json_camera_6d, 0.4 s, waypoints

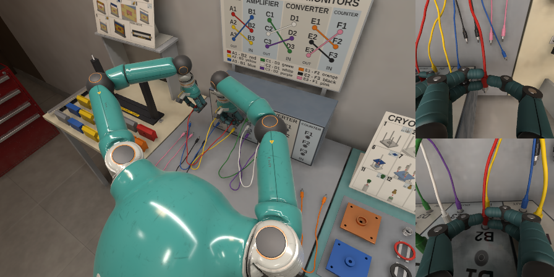R 107 -66 1084, 26 62 74, -79 -30 54, 4, tips 0 -11 130, 12 8 130, -12 12 130. L -53 -132 1098, 17 58 79, -79 -40 46, 4, tips 0 11 129, 12 -9 129, -12 -10 130. Base. Camera 868, -10 -67 -74
{"right": {"position": [0.107, -0.066, 1.084], "rotation": [-0.559, 0.720, -0.411, -0.787, -0.304, 0.537], "gripper": 0.004, "thumb": [0.000, -0.011, 0.130], "index": [0.012, 0.008, 0.130], "middle": [-0.012, 0.012, 0.130]}, "left": {"position": [-0.053, -0.132, 1.098], "rotation": [-0.585, 0.708, -0.395, -0.793, -0.396, 0.464], "gripper": 0.004, "thumb": [0.000, 0.011, 0.129], "index": [0.012, -0.009, 0.129], "middle": [-0.012, -0.010, 0.130]}, "base": [0.000, 0.000, 0.000]}

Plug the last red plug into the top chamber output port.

{"right": {"position": [0.106, -0.068, 1.077], "rotation": [-0.561, 0.721, -0.406, -0.785, -0.307, 0.539], "gripper": 0.017, "thumb": [0.000, -0.017, 0.130], "index": [0.012, 0.017, 0.131], "middle": [-0.012, 0.016, 0.130]}, "left": {"position": [-0.052, -0.133, 1.099], "rotation": [-0.585, 0.708, -0.396, -0.792, -0.396, 0.464], "gripper": 0.000, "thumb": [0.000, -0.001, 0.121], "index": [0.012, 0.000, 0.125], "middle": [-0.012, 0.002, 0.124]}, "base": [0.000, 0.000, 0.000]}
